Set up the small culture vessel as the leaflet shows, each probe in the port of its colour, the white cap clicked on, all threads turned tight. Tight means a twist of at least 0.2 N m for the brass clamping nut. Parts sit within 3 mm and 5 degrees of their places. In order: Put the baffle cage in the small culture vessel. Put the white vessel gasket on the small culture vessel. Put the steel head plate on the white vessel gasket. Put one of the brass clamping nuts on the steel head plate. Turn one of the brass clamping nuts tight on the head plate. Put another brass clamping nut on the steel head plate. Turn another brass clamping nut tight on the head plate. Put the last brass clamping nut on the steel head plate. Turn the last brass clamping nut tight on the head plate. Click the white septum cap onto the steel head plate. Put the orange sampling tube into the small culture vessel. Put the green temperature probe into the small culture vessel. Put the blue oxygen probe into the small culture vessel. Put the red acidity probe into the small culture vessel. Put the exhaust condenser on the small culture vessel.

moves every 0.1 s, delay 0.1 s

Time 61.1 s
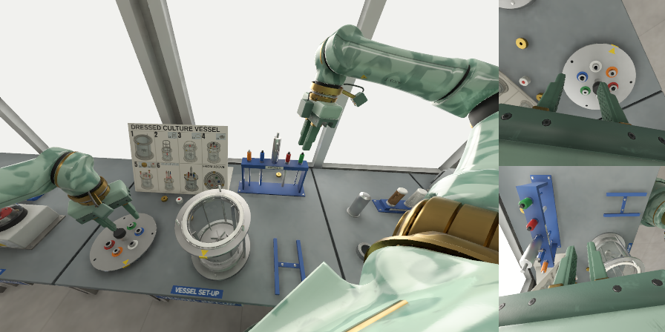C542 R533568342486599491504492400018e603527311 L401616311503600501421504439050e386540242 E466542

R496497491493531500500 L472518500499496502500
R495496491493530499500e502502499 L482512500499498502500
R496496492493528499500 L491505500500499502500
R497497492493526499500
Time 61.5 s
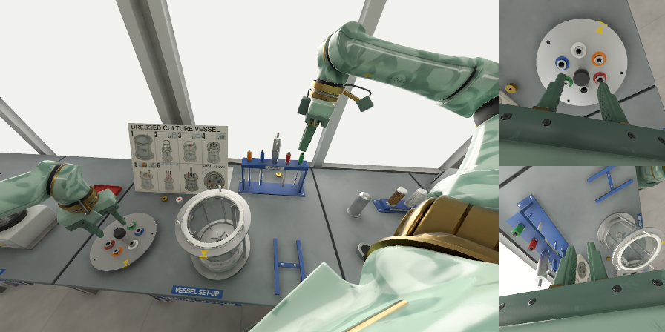C542 R532567338483598489464483408018e604527311 L391623311501600500424500435050e386544242 E466542

R497497494495520500500
R498498496497513500500
R500499498498507499500
R500500499
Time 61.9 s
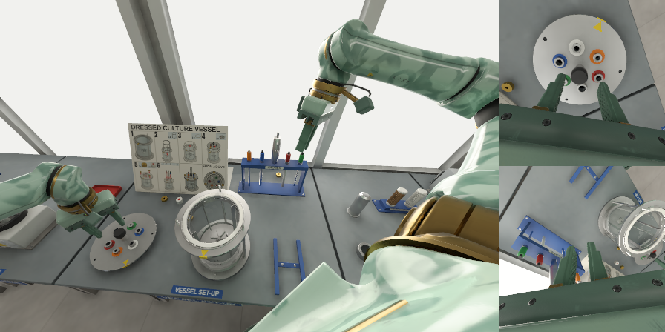C542 R530566336480597487437477426018e604527310 L390623311500600500424500435050e386544242 E466542

hold
hold
L500507502
L499516504
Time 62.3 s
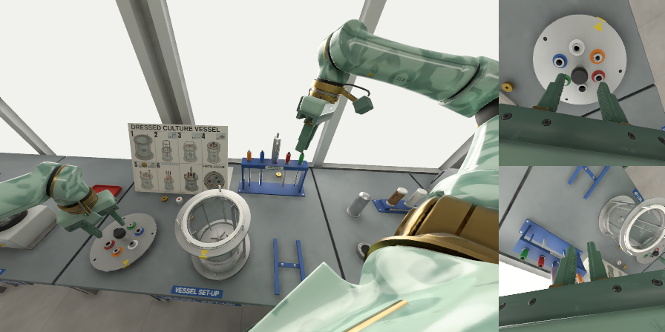C542 R530566336480597487436477427018e604527310 L390623311500600500424500435050e386544242 E466542

L498520505
L498520504
L499519502
L500517500
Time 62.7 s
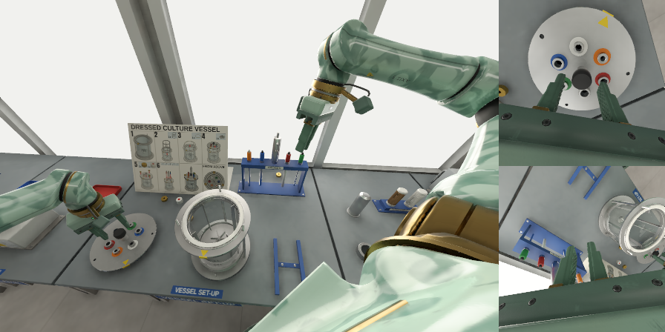C542 R530566336480597487436477427018e604527310 L389632313500600500424500435050e389550245 E466542

L500514499
L500512500
L500507500
hold
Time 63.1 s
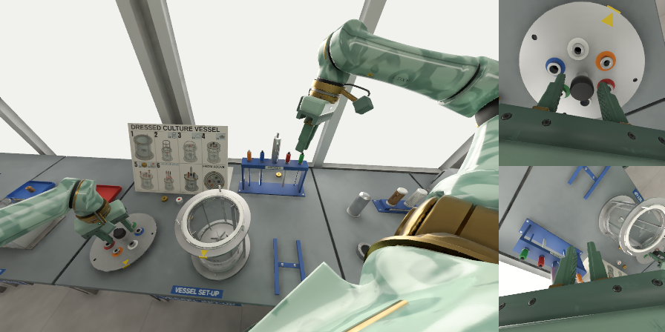C542 R530566336480597487436477427018e604527310 L389639313500600500424500435050e391554246 E466542

hold
L500499499500500500460
L500499499500500500460
L500499500500500500464
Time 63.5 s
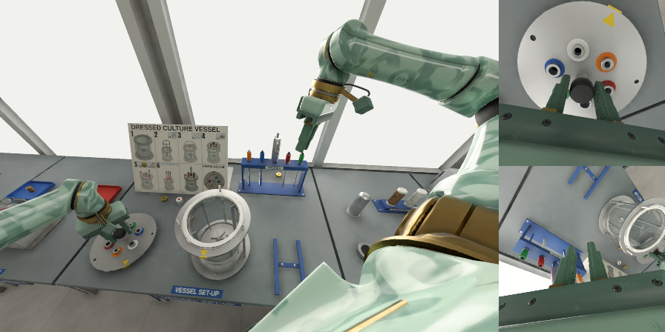C542 R530566336480597487436477427018e604527310 L389639313500600500424500435031e391554246 E466542

hold
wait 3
L500492500
L500484500
L501474500
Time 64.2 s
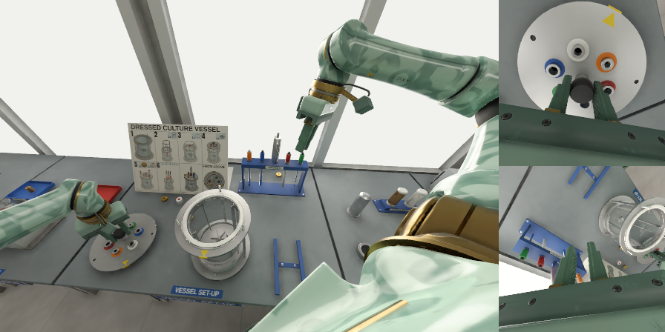C542 R530566336480597486436477427018e604527310 L389637312500600499424500435032e391553245 E466542

L503469499
L508463499501501500500
L513462499500503500500
L517463499500503500500
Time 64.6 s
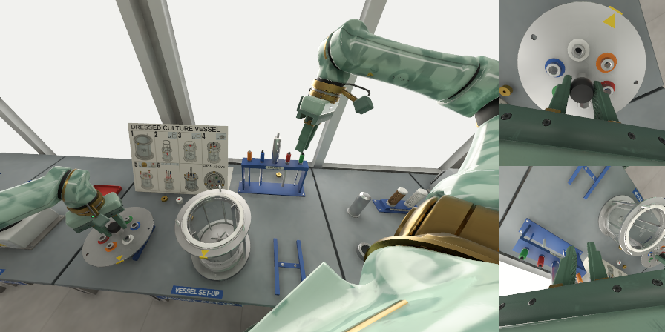C542 R530566336480597486436477427018e604527310 L391626312500600500423500436031e388547244 E466542

L519464498500503499500
L520463498501504499500
L521463498501504500500
L521463498500504500500
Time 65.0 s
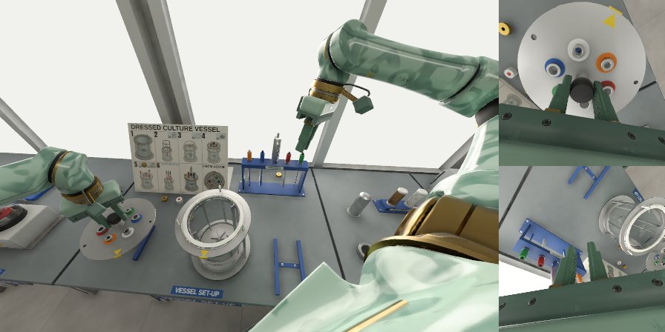C542 R530566336480597486436477427018e604527310 L399613312500600500420500441031e387538243 E466542

L521463499500504500500
L521463499500504500500
L521463498500504500500
L521463498501505500500
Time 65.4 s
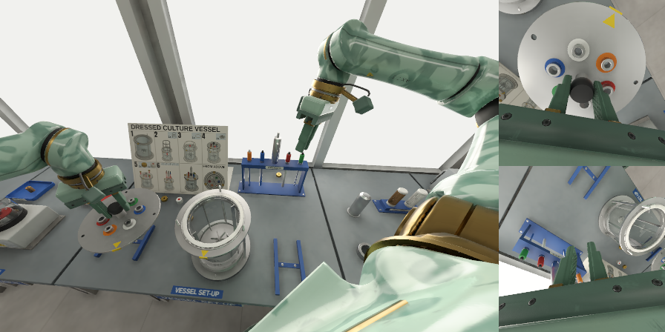C542 R530566336480597486436477427018e604527310 L408599311500600499416500446031e388529243 E466542

L522464498501505500500
L524465498500504499500
L525467498500505499500
L528470498501506500500
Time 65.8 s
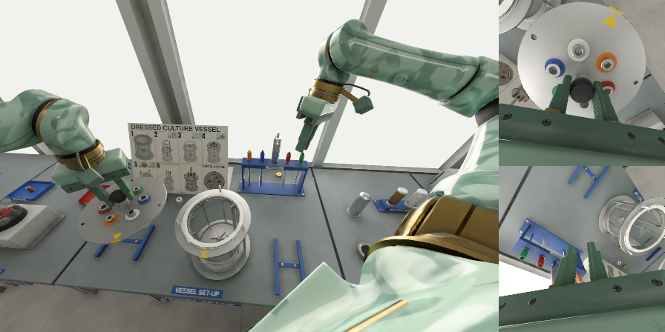C542 R530566336480597486436477427018e604527310 L419584311500600500412500453031e392518243 E466542

L530473497501506500500
L532476497500506500500
L533479497500506500500
L535484497500507500500
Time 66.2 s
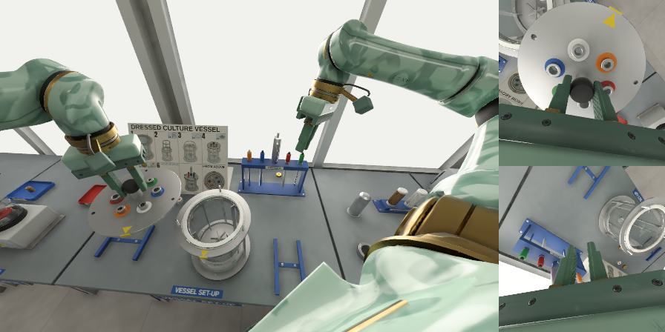C542 R530566336480597486436477427018e604527310 L431576310500600500408500460031e396514245 E466542

L536489496500507500500
L537494496500507500500
L537498496500508500500
L536502496500508500500
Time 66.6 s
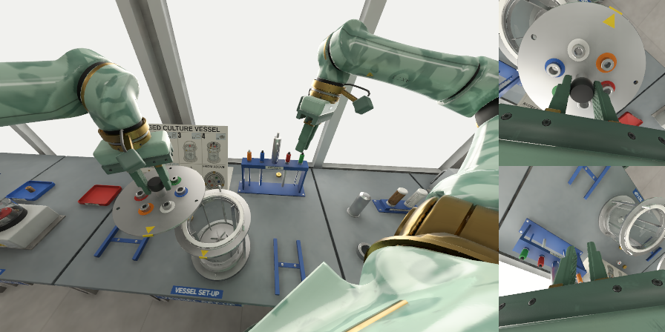C542 R530566336480597486436477427018e604527310 L447574309500600500404500471031e403512250 E466542

L535505497500507500500
L534507497501507500500
L532509497501507500500
L529509496500506500500
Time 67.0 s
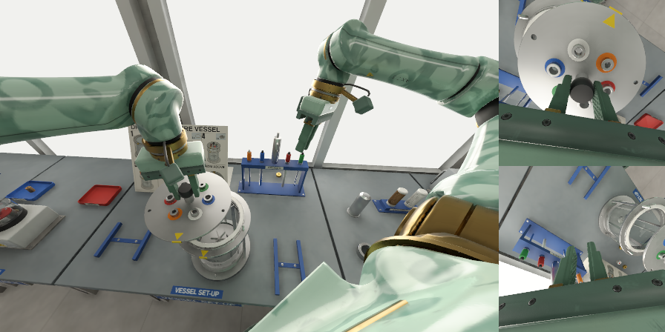C542 R530566336480597486436477427018e604527310 L463579308500600500402500482031e410513255 E466542

L525508496499505500500
L518505498500504500500
L512502498
L506498498500501500500
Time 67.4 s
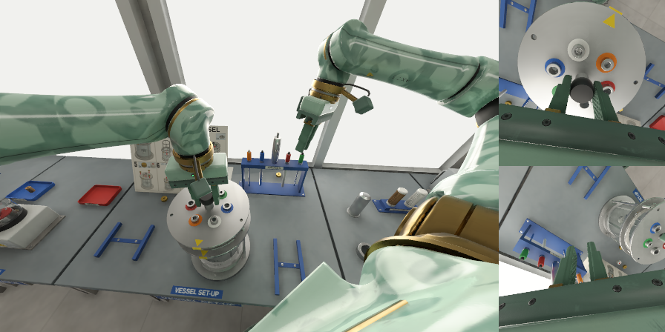C542 R530566336480597486436477427018e604527310 L472584307500600500401500489031e417517260 E466542

hold
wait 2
L500494499
L500493499
L500493498
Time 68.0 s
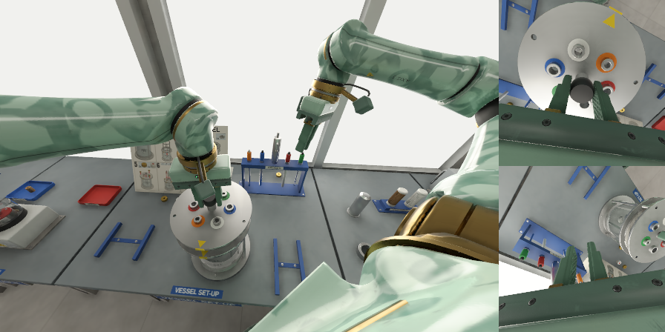C542 R530566336480597486436477427018e604527310 L473585307500600500401500489031e418517261 E466542

hold
hold
hold
L499498500500499499500
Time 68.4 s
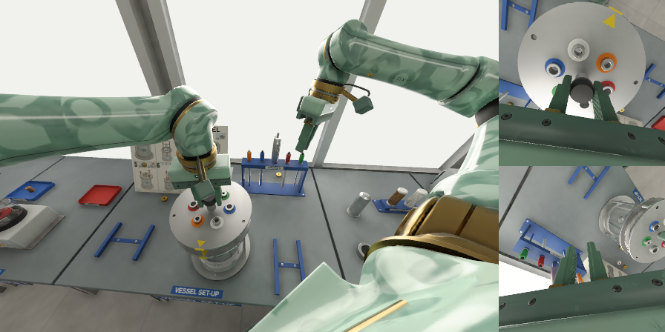C542 R530566336480597486436477427018e604527310 L473585307500600500401500489031e418517261 E466542

L497502501499498499500
L497503501499499500500
L500501500
L501500499
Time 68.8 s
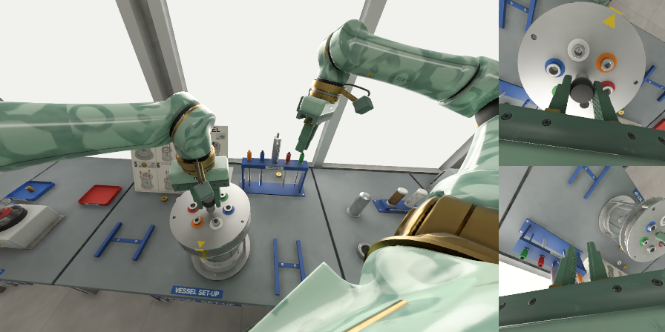C542 R530566336480597486436477427018e604527310 L472587307501600499401500488031e418519261 E466542

L501500498
L500500498
L500500499
hold
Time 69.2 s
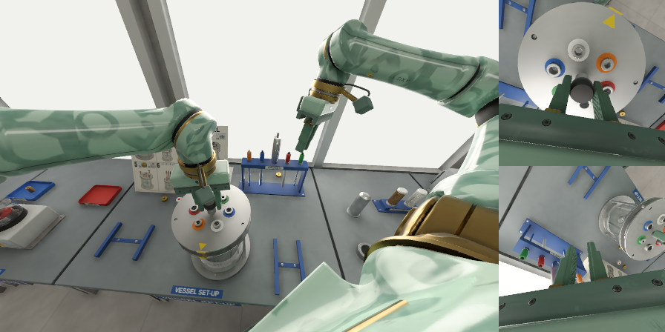C542 R530566336480597487436477427018e604527310 L473590307501600499401500488031e417520261 E466542

L500495499
hold
hold
L500499499
L500504499
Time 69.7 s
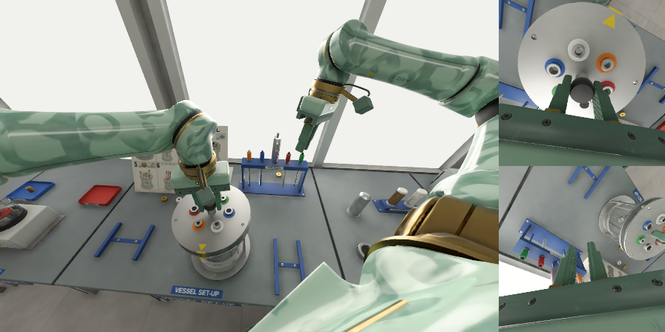C542 R530566336480597486436477427018e604527310 L473590307501600499401500488031e417521262 E466542

L500506499
L501504499
hold
L500498499
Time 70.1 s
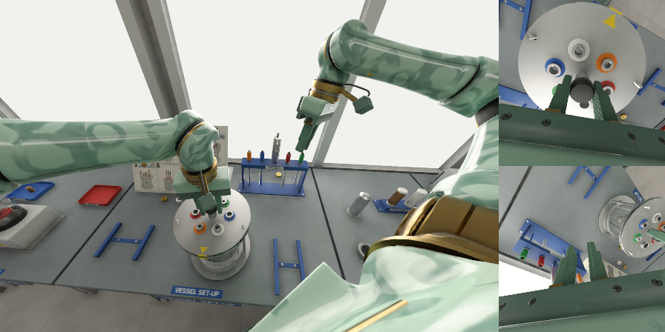C542 R530566336480597486436477427018e604527310 L473594307500600499401500488031e418523262 E466542

hold
hold
L500502499500500500515
hold
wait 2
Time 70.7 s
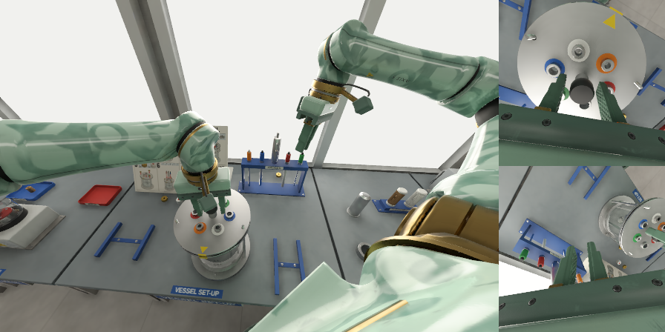C542 R530566336480597487436477427018e604527310 L473595308500600499401500488046e418523263 E466542

hold
L500500499
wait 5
L500500500
hold
hold
hold
L500488499
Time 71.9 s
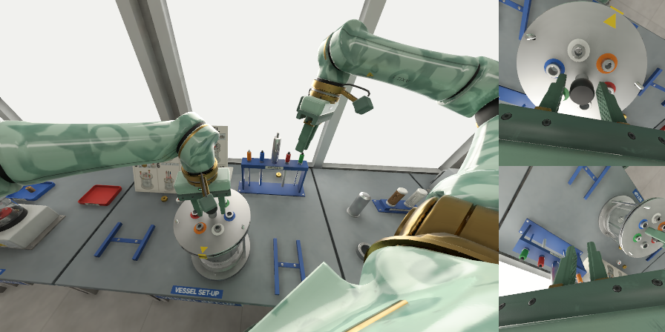C542 R530566336480597487436477427018e604527310 L473595308500600499401500488046e418523263 E466542

L500477499
L500472500
L500472500500499500500e500488496
L499476501500495500500
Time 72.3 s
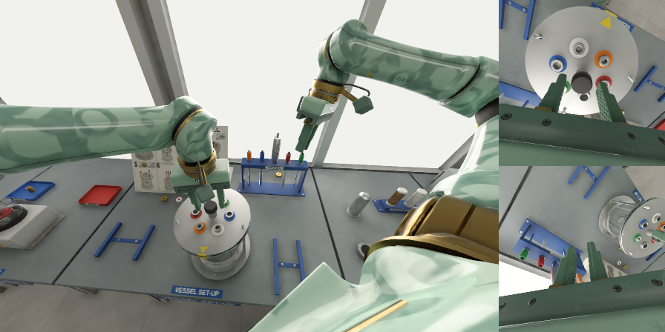C542 R530566336480597487436477427018e604527310 L473587308500600499401500488046e418518261 E466542

L497483502500489500500
L494491504500481500500
L492497506500473500500
L491500507500469500500
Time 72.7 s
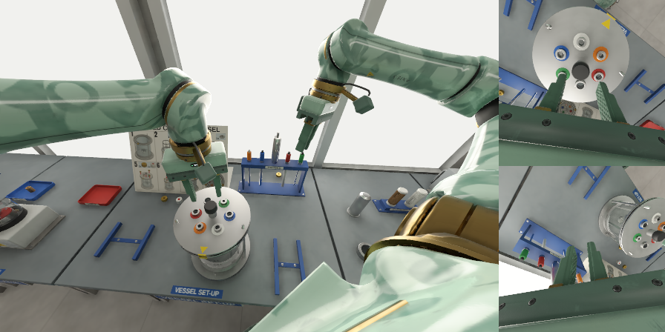C542 R530566336480597487436477427018e604527310 L471579309500600499404500471046e417515260 E466542

L490500507500468500500
L490500507500467501500
L490500507500467501500
L490500507500467500500
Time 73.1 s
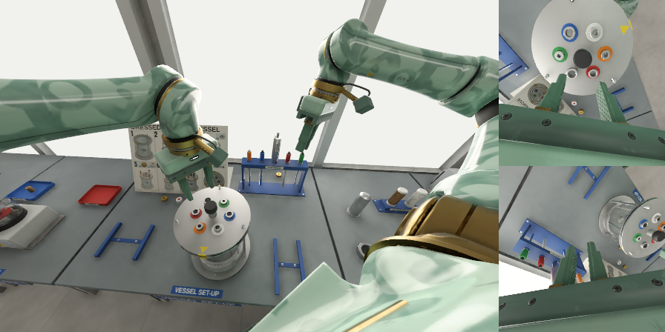C542 R530566336480597487436477427018e604527310 L466579312500600499435499424046e416516260 E466542

L490499507500467500500
L490499507500467501500
L490500507500467501500
L491500507500468500500
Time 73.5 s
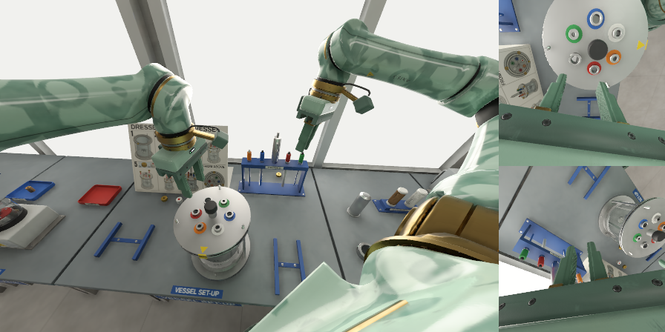C542 R530566336480597487436477427018e604527310 L462579316500600499480499402046e415517260 E466542

L490499507500467500500
L490499507500467500500
L490500507500467501500
L491500507500467501500e499507502
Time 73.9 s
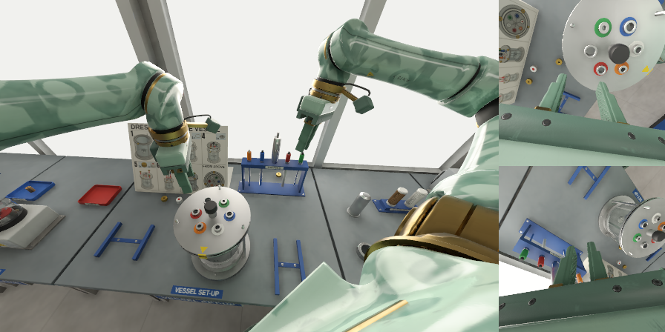C542 R530566336480597487436477427018e604527310 L458579319501600499525499403046e415518260 E466542

L491499507500468500500e497507500
L490499507500467500500
L490500507500467501500
L490500508500467501500
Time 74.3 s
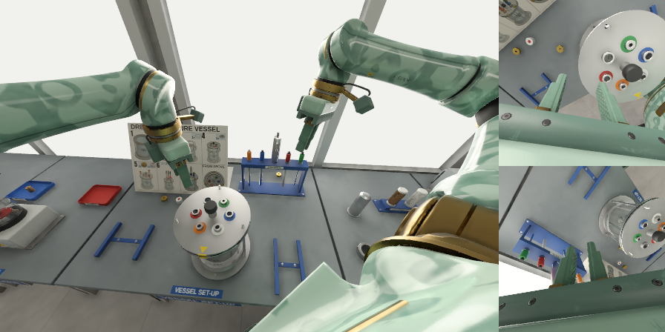C542 R530566336480597487436477427018e604527310 L454579322501600499569499428046e415520260 E466542

L491500507500467500500
L490500507500468500500
L490500507500468500500
L490502507500467501500
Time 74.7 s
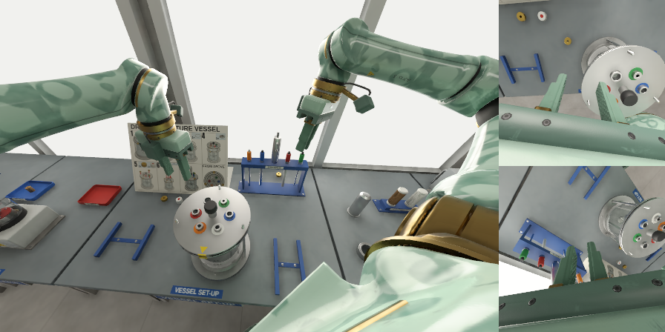C542 R530565336480597487436477427018e604527310 L449579326501600499597499477046e415522261 E466542

L490505507500467501500
L490510507501467500500
L490516507501467500500
L490525507500467500500
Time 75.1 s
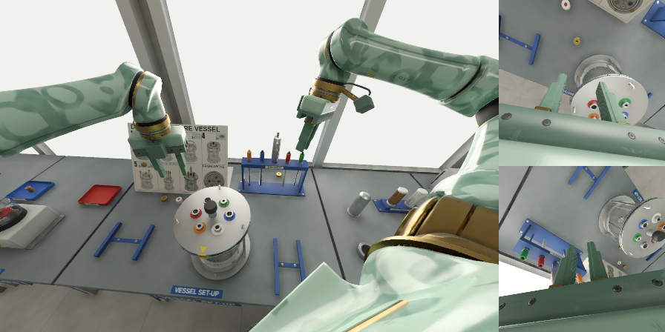C542 R530566336480597487436477427018e604527310 L445582329501600500598500522046e415525262 E466542

L491535507500468500500
L492543507500472501500
L493549505500477501500
L496553503500483500500
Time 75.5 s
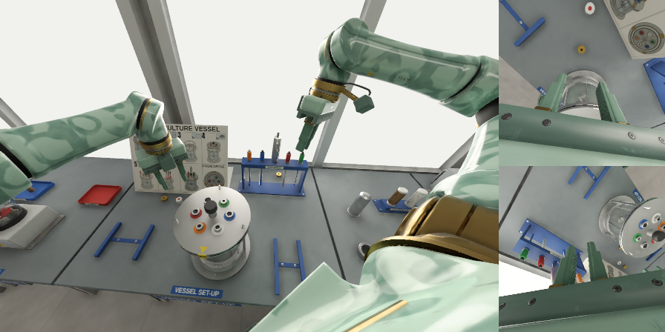C542 R530565336480597487436477427018e604527310 L441597332500600500576500565046e416535264 E466542

L497553502501489500500
L498550502501493500500
L499546501500496500500
L499536500
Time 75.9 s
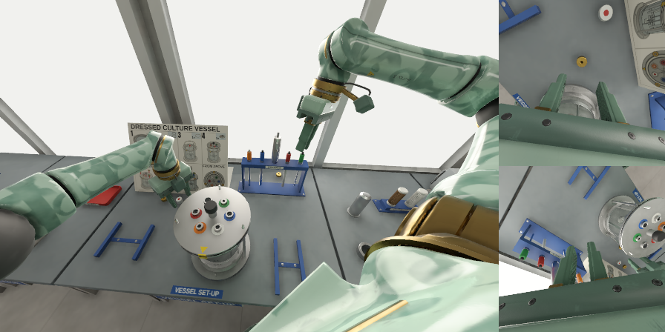C542 R530565336480597487436477427018e604527310 L439620333501600500562500578046e419550265 E466542

L500523500501500501500
L500511500
hold
hold
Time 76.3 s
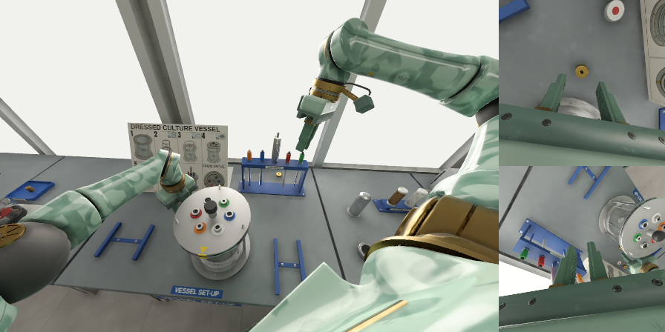C542 R530565336480597487436477427018e604527310 L439632334500600500561500579046e424557265 E466542

hold
L501509499
L501519499
L501524499
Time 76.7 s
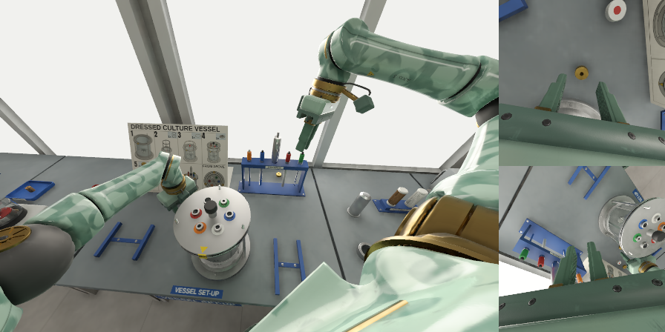C542 R530565336480597487436477427018e604527310 L439636333500600500561500579046e426560265 E466542

L501525499
L500521500
L501516500e524512500
L501509500e517507499
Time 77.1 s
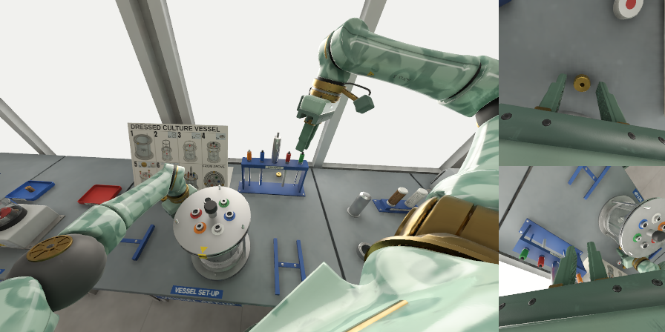C542 R530566336480597487436477427018e604527310 L439645333500600500561500579046e432565265 E466542

hold
hold
L500499500500500500460
L500499500500500500460
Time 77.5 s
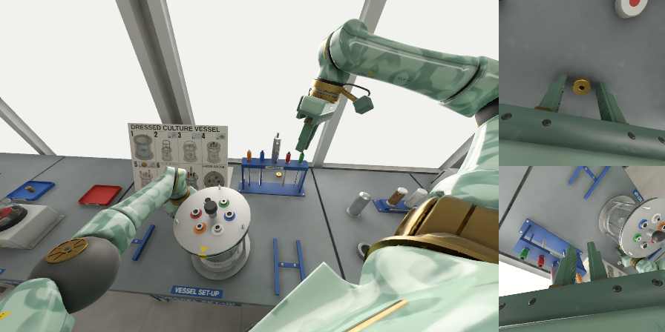C542 R530566336480597487436477427018e604527310 L439647333500600500561500579045e436567265 E466542

L500499500500499500470
hold
hold
hold
L500489499
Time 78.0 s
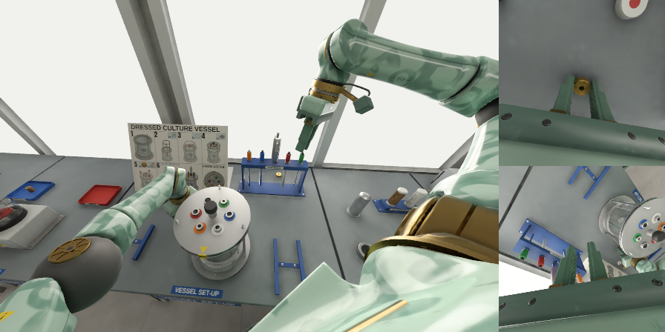C542 R530566336480597487436477427018e604527310 L439647333500600500560500580024e437567265 E466542

L500478499
L497472496500499499500
L494471492500495499500
L486474486499489500500
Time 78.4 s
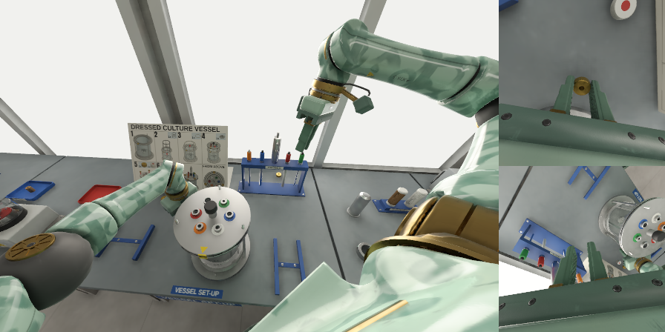C542 R530566336480597487436477427018e604527310 L439639333500600500560500580024e426562265 E466542

L478476478499484500500
L472474472500479499500
L469471469500476499500
L469469467499474499500
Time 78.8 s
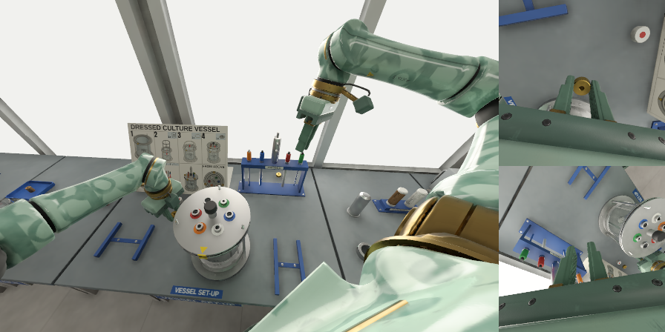C542 R530566336480597486436477427018e604527310 L430628325500600501540499592024e406553258 E466542

L472467467498472500500
L480464469498470500500
L491462471499468500500
L506461476499467500500
